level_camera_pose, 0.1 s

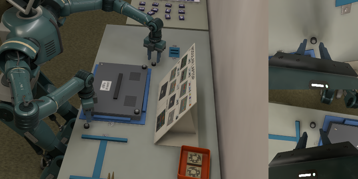R -182 1158 1204, 1 100 0, -25 1 97, 43. L 127 1187 1681, 0 100 0, 86 0 -51, 42. Base. Camera 1220, 1 64 77, 100 -2 0
R454790551501600500475501597043 L532797670500600500586500449042 B500500500

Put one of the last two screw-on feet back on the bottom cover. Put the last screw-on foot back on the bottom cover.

R452795550500600500438501578043
